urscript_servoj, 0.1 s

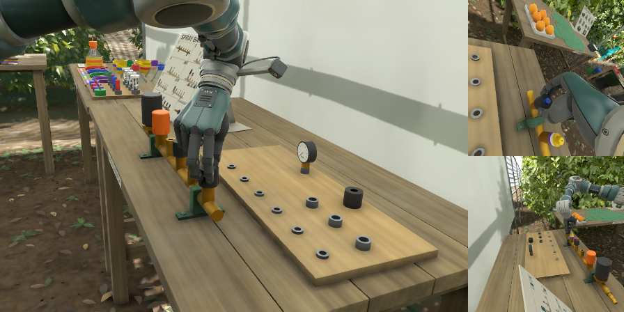R joints 112 41 -121 103 -68 107 14, 436 -222 103, -1 -1 -100, -76 -65 1, 25, tips 14 26 124, 24 65 126, 6 67 125, -10 42 56, -22 42 51. Torso joints 662. Base. Camera 143 -802 369, 48 81 -34, 87 -49 4
servoj([1.9479, 0.7146, -2.1199, 1.7915, -1.1943, 1.8714, 0.2480])
rq_move(187)
set_thumb([0.014, 0.026, 0.124])
set_index([0.024, 0.065, 0.126])
set_middle([0.006, 0.067, 0.125])
set_ring([-0.010, 0.042, 0.056])
set_little([-0.022, 0.042, 0.051])
set_torso([0.662])
set_base([0.000, 0.000, 0.0000])

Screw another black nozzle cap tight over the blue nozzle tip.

servoj([1.9223, 0.7743, -2.1086, 1.6715, -0.9853, 1.8190, 0.5905])
rq_move(227)
set_thumb([0.017, 0.046, 0.118])
set_index([0.022, 0.054, 0.122])
set_middle([0.006, 0.059, 0.122])
set_base([0.000, 0.000, -0.0002])
